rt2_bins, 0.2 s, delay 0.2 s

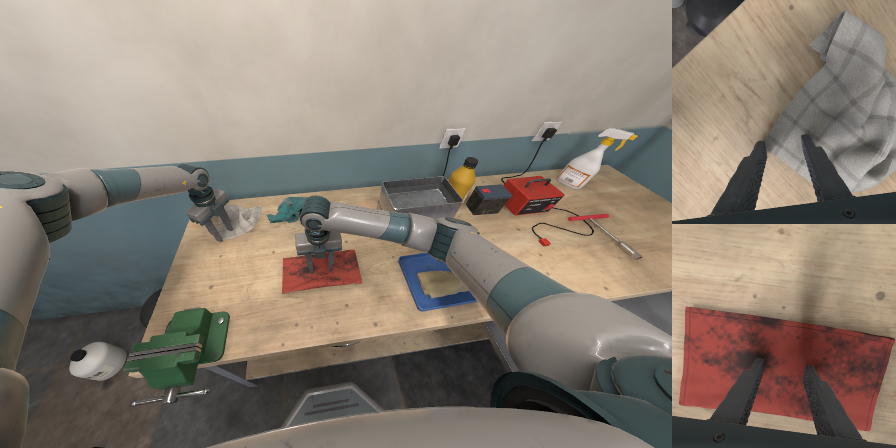R 528 -15 922, -1 0 -100, 1 -100 0, 52. L 731 336 920, 0 1 -100, 86 -51 0, 47. Base. Head -8 48. Camera 136 -10 1582, 66 -9 -75, -14 -99 0

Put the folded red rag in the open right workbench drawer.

0 128 128 127 128 128 128 151 128 128 126 128 128 128 162 128 128 128 128 128
